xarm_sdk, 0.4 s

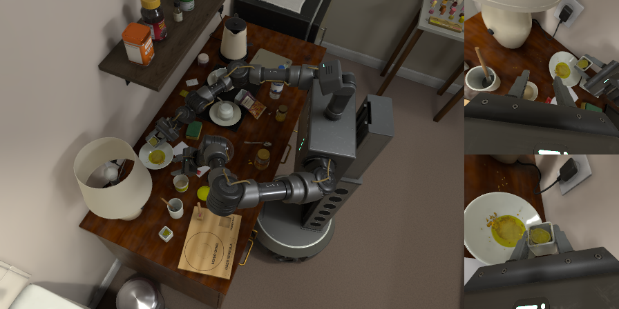R 790 58 95, 68 49 -55, 68 -13 72, 44. L 632 212 184, 71 1 -71, 16 -98 15, 50. Base. Camera 342 865 1458, 4 -51 -86, -98 -18 6
right.set_servo_cartesian([790.3, 58.0, 95.1, 127.1, -24.9, 108.2])
right.set_gripper_position(342)
left.set_servo_cartesian([632.4, 212.2, 184.2, 168.2, -43.8, 17.7])
left.set_gripper_position(383)
base.move(0.0, 0.0, 0.0)

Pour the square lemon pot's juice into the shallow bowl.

right.set_servo_cartesian([787.3, 53.4, 96.1, 136.3, -40.8, 97.4])
right.set_gripper_position(255)
left.set_servo_cartesian([632.3, 212.2, 184.2, 168.2, -43.8, 17.7])
base.move(-0.1, 0.0, 0.0)
